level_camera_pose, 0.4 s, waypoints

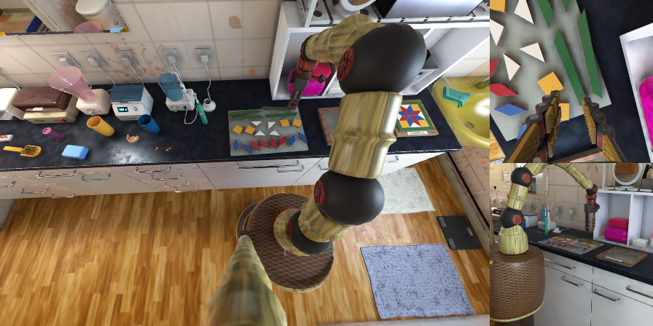R 249 680 599, 1 100 -1, 25 1 97, 32. Camera 812, 0 93 36, 100 0 0
R562670400501600499525501597032

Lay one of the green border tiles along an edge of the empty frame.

R549692414500600500505500600032
